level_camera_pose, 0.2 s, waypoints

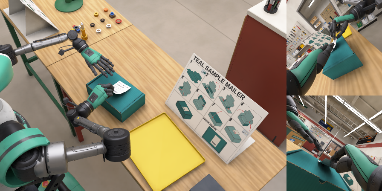R -152 1102 891, 57 55 61, 37 -84 40, 0, tips 15 39 124, 23 49 125, 6 52 125, -10 43 56, -22 42 51. L -228 1146 1030, 26 94 -21, -72 34 61, 29, tips 55 -104 74, 26 -143 97, 4 -153 102, -18 -145 98, -40 -123 85. Base. Camera 2048, 0 79 61, 100 0 0
R462775473557555561537416540000t500500500i500500500m500500500r500500500l500500500 L443786508526594479428534561029t500500500i500500500m500500500r500500500l500500500 B500500500

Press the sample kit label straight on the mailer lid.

R461777472557555561538417540000t501506498i499498499m500498499r500499500l501500500 L443787507526594479428534561029m500500501l500499500
